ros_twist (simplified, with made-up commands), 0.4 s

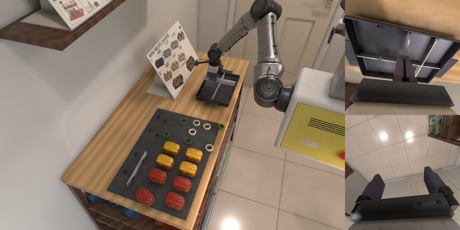R 598 4 300, 0 0 -100, 0 100 0, 94. L 350 563 74, -1 0 -100, 100 9 -1, 2. Base. Camera -783 178 992, 60 36 -72, 47 -88 -5

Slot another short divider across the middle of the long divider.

right_twist: {linear: {x: 0.000, y: 0.000, z: 0.000}, angular: {x: 0.00, y: 0.00, z: 0.00}}
right_gripper: {position: 0.094}
left_twist: {linear: {x: 0.008, y: -0.003, z: -0.021}, angular: {x: 0.00, y: 0.00, z: 0.00}}
left_gripper: {position: 0.000}
cmd_vel: {linear: {x: 0.000, y: 0.000}, angular: {z: 0.000}}
